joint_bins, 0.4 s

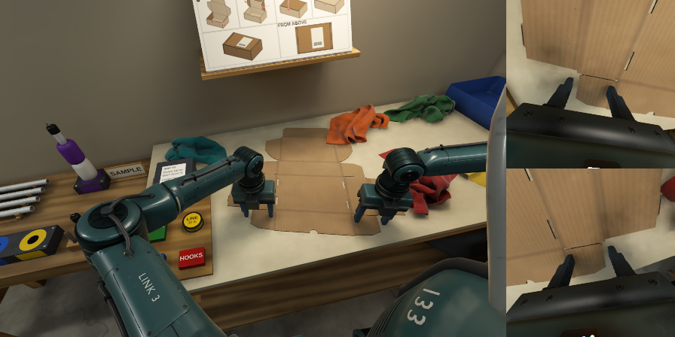R joints 85 45 -99 117 81 -77 91, 390 -145 15, 2 6 -100, -30 -95 -6, 62. L joints 90 37 -104 93 93 -73 37, 488 155 15, -1 -7 -100, -31 -95 7, 62. Torso joints 322. Base. Camera 83 212 600, 71 -9 -70, -20 -98 -7

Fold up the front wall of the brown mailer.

128 122 130 125 129 127 131 143 128 125 129 131 127 127 134 143 128 128 128 128
